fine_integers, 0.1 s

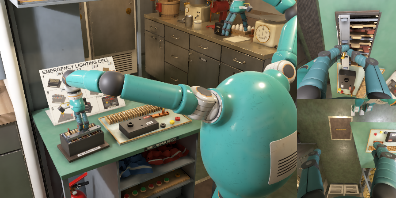R 329 -270 457, 0 0 -100, 0 100 0, 126, tips 0 -75 146, 12 74 147, -12 74 147. L 426 550 123, -10 -5 -99, 100 -3 -10, 0, tips 0 9 144, 12 -1 145, -12 -14 147. Base. Camera -717 938 843, 75 -49 -45, -55 -83 -1
32855,-27035,45709,-12,-31396,-12,12610,0,-7490,14558,1152,7365,14673,-1151,7365,14673,42612,55029,12271,-22204,-21697,1625,0,0,858,14447,1152,-128,14512,-1151,-1384,14710,0,0,0

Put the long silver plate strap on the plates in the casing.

32851,-27061,45705,-13,-31398,-16,12610,0,-7487,14560,1151,7360,14675,-1151,7360,14675,42528,54975,11671,-22206,-21692,1622,0,0,-683,13632,1152,-364,14621,-1152,1114,13411,2,1,0
